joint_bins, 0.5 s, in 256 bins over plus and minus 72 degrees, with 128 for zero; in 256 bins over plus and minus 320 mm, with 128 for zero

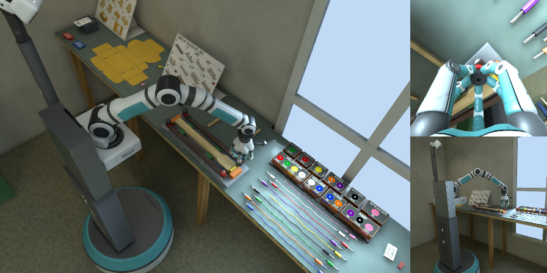R joints 42 51 76 0 53 147, 542 -428 90, 0 0 -100, -99 15 0, 27, tips 0 -22 146, 20 -7 145, 13 17 145, -13 17 145, -20 -6 145. Torso joints 754. Base. Camera -278 -961 1446, 45 43 -78, 73 -69 3

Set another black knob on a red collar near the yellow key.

128 128 128 128 128 157 20 128 128 128 128 128 128 128 128 128 128 128 128 128 128 128 128 128 128 128
